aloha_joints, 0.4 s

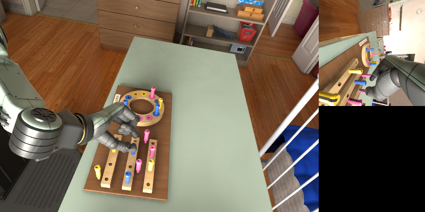R joints 41 2 92 59 -94 -144, 517 -116 92, 71 8 -70, -5 100 6, 10, tips 19 35 149, 21 77 150, 8 52 90, -13 49 79. Torso joints 746. Camera 573 -467 582, 0 71 -70, 98 13 13
[0.715, 0.026, 1.610, 1.022, -1.637, -2.514, 0.09, 0.019, 0.035, 0.149, 0.021, 0.077, 0.150, 0.008, 0.052, 0.090, -0.013, 0.049, 0.079, 0.746]

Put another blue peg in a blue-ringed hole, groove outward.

[0.714, 0.028, 1.598, 1.017, -1.630, -2.519, 0.09, 0.019, 0.036, 0.149, 0.020, 0.077, 0.150, 0.007, 0.052, 0.089, -0.014, 0.049, 0.079, 0.746]
